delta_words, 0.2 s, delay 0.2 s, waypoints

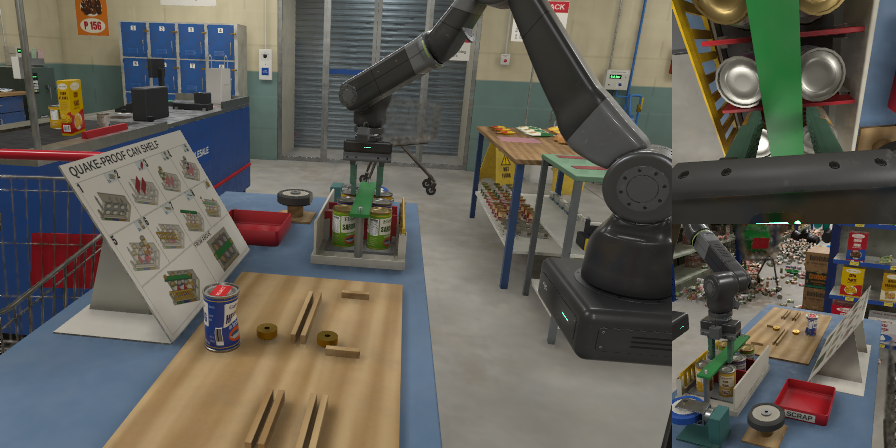R 81 293 1240, 0 100 0, -99 0 12, 48. Base. Camera 419, 1 29 96, 100 -4 0

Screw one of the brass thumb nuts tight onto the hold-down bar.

R up 15 near 5 tipaway 0 B500500500
